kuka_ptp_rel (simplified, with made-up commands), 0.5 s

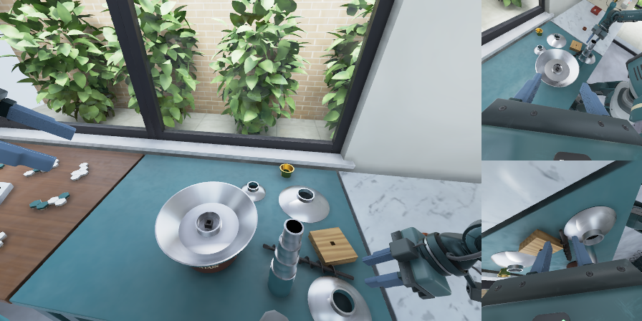R joints 39 78 -57 121 -86 56 136, 367 -244 65, 12 50 -86, -97 22 0, 39. L joints 19 65 36 121 -59 102 -16, 318 312 374, 36 -69 -63, -89 -46 0, 76. Torso joints 420. Base. Head 8 36. Camera 116 13 524, 80 12 -59, 14 -99 0

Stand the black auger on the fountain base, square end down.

R: PTP_REL {A1 -1.41, A2 -5.67, A3 -2.25, A4 -2.66, A5 -6.68, A6 -1.05, A7 3.36}
R: GRIP(18.0)
